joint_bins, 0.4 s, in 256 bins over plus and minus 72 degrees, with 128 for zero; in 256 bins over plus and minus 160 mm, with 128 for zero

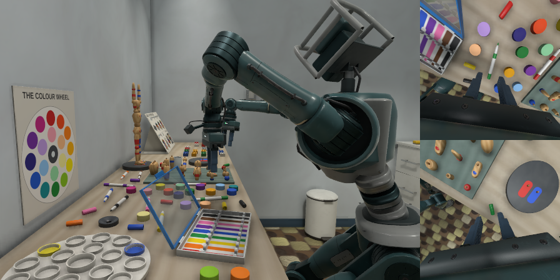R joints 102 47 -101 52 108 -89 -67, 583 -399 124, 5 17 -98, 95 -31 -1, 34. L joints 129 26 -127 106 -59 67 102, 424 113 119, -1 0 -100, 64 -77 -1, 34. Torso joints 274. Base. Camera 34 937 331, 43 -89 -13, -90 -44 1

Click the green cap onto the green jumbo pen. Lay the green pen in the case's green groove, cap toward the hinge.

119 128 129 128 126 136 127 78 128 128 128 128 128 128 128 80 128 128 128 128
